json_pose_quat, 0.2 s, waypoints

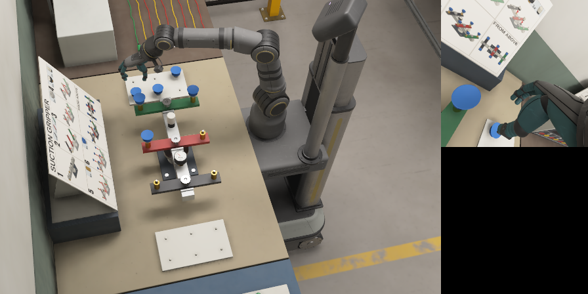R 513 -111 997, 0 0 -100, 94 -33 0, 50, tips 12 8 105, 20 70 105, 6 71 105. Base. Camera 602 1211 2491, -17 -54 -82, -97 23 5
{"arm": {"position": [0.513, -0.111, 0.997], "rotation": [0.002, -0.816, -0.578, -0.001], "gripper": 0.050, "thumb": [0.012, 0.008, 0.105], "index": [0.020, 0.070, 0.105], "middle": [0.006, 0.071, 0.105]}, "base": [0.000, 0.000, 0.000]}

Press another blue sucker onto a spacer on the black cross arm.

{"arm": {"position": [0.511, -0.159, 0.953], "rotation": [0.001, -0.817, -0.577, 0.000], "index": [0.020, 0.071, 0.105]}}
